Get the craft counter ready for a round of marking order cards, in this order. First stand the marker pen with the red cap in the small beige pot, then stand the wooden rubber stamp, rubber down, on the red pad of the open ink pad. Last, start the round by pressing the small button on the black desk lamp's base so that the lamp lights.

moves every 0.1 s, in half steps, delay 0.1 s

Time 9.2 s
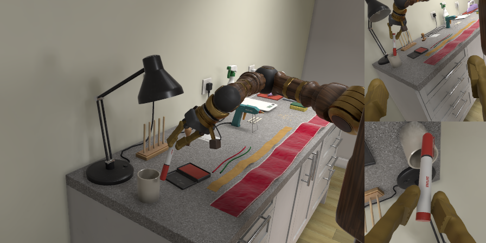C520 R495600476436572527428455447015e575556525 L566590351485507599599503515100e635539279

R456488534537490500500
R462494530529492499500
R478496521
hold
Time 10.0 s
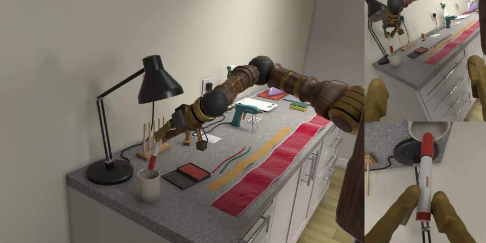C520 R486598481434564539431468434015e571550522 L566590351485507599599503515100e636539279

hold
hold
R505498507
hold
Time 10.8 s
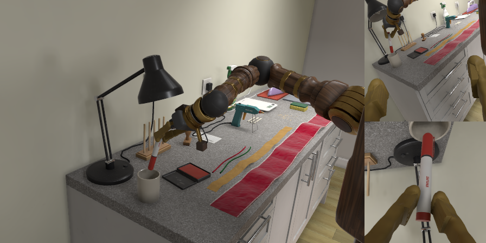C520 R486599481434564539431468435015e571551522 L566590351485507599599503515100e635539279

R497556502
R496566501500498500500
R494570499
R494568499
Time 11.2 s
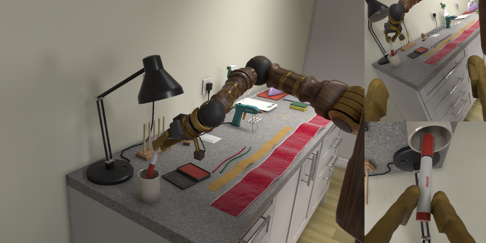C520 R485608481434564539431468434015e568550519 L566590351485507599599503515100e636539279

R496564501
R497554502
R500542503
R501526504
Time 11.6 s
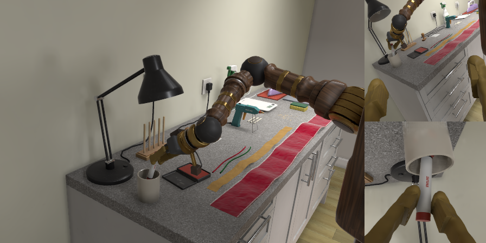C520 R483619480433564538432468434015e564550516 L566590351485507599599503515100e636539279

R502514503500500500535
hold
hold
R503498505
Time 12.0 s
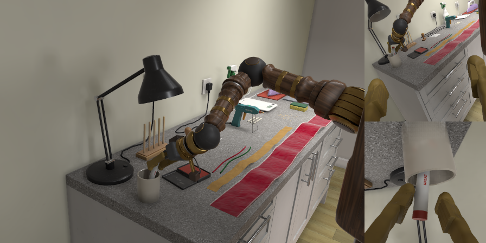C520 R483622480433564538432468434048e563550515 L566590351485507599599503515100e636539279

hold
hold
hold
R511486502
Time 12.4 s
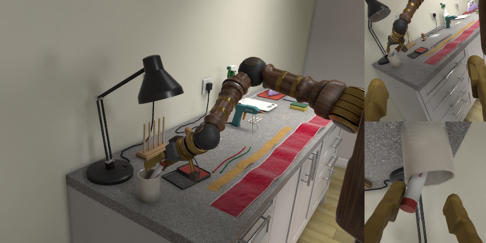C520 R483622480433564538432468434050e563550515 L566590351485507599599503515100e635539279

R517474500502500499500
R527458503
R532450514503504498500
R533458546505510497500
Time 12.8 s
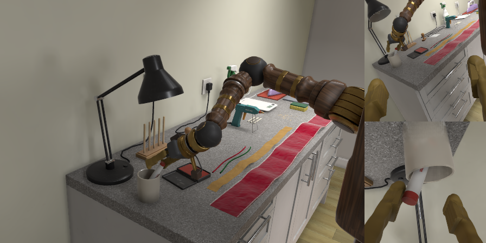C520 R485618479434564538432469434050e566550517 L566590351485507599599503515100e635539279

R531474581507516495500e517514517
R528496618510522493500e526526526
R527510641511526492500e529534526
R528518652513528491500
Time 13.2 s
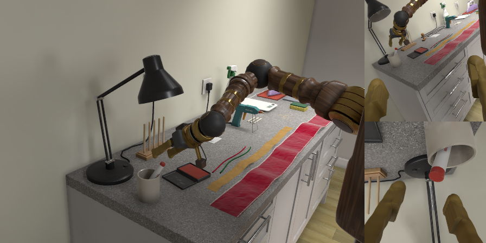C520 R489614491439565546426473439050e574558525 L566590351485507599599503515100e636539279

R529522654513528491500
R531524653511528492500
R532524652511526492520
R534524650511526492500
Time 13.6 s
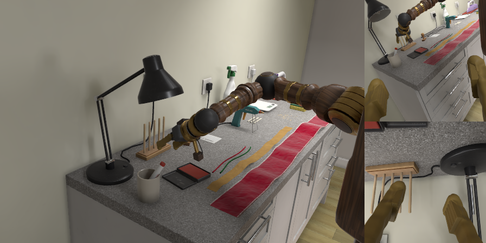C520 R492619515451564558416481450050e584569530 L566590351485507599599503515100e636539279

R537522648510526490500
R540520646510526490500
R542518645510524490500
R544518643510524490500
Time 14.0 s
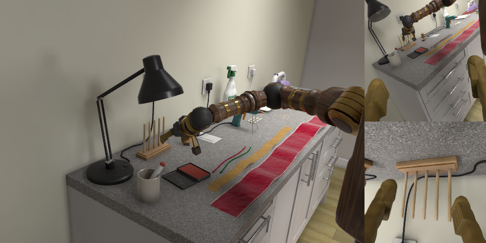C520 R498623540464563568408488462070e591576532 L566590351485507599599503515100e636539279

R544516641511522492500
R546516639511522492500
R549514637509522491500
R551512633509522491500
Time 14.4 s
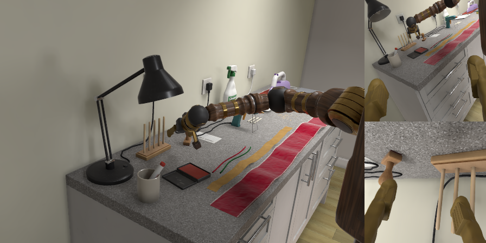C520 R504626563477561576403495475070e595578533 L566590351485507599599503515100e636539279

R551508623507520493500
R543504597507514495500
R533500570505510497500
R520498538
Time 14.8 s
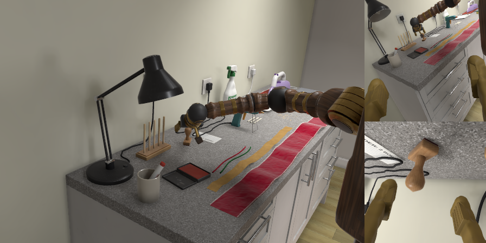C520 R512628583489558580401500486070e595578533 L566590351485507599599503515100e636539279

hold
hold
R505498497
hold
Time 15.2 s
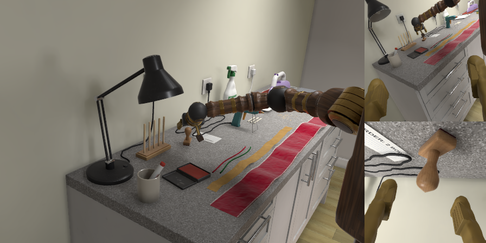C520 R513628587490557581401501488070e595577533 L566590351485507599599503515100e636539279

hold
hold
hold
R504498492
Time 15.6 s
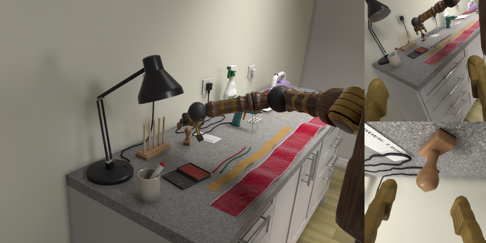C520 R513628587490557581401501488070e595577533 L566590351485507599599503515100e636539279

hold
hold
hold
hold
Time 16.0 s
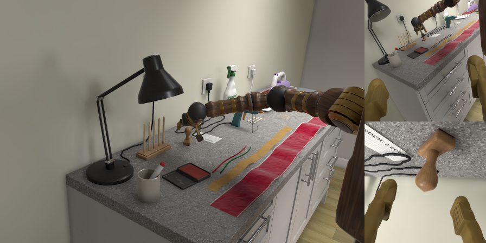C520 R513628586490557581401501488070e594577533 L566590351485507599599503515100e636539279

R506506501
R505512507
R504524517
R505530521
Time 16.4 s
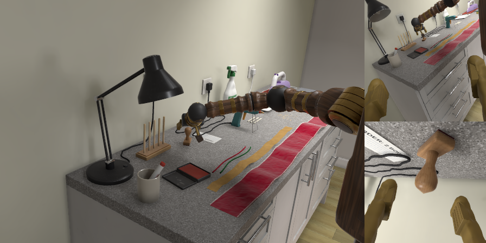C520 R513630587490557581401501488070e593576533 L566590351485507599599503515100e636539279

R507530527500500500500e425438478
R507522527501502502500e417428471
R510512520e422434470
R510504510
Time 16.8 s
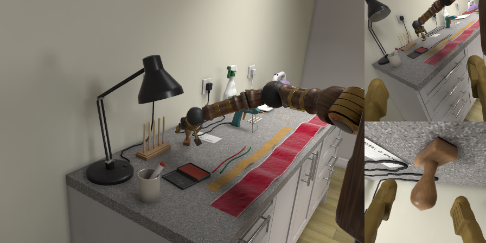C520 R512636592491557582401501488070e585570531 L566590351485507599599503515100e636539279

hold
hold
hold
R513488498498498501460
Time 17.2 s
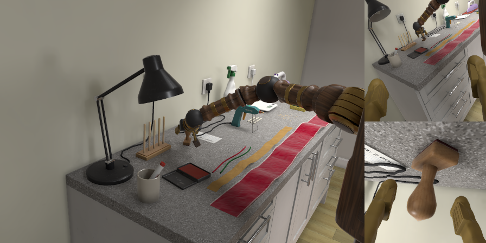C520 R511637593491557582401501489070e583568530 L566590351485507599599503515100e636539279

R513488498498500501460
R513488498500500500460
R515488497500500500460
R514488495500498500468
